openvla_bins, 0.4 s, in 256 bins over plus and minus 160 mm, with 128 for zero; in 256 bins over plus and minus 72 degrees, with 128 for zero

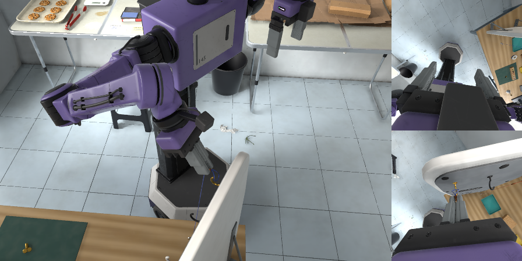R 16 75 691, 45 75 49, -46 66 -59, 5. L 222 -219 819, 1 66 75, -71 53 -46, 94. Camera 1077, -1 -66 -75

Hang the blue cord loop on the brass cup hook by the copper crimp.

122 131 136 128 128 128 16 128 128 128 128 128 128 255
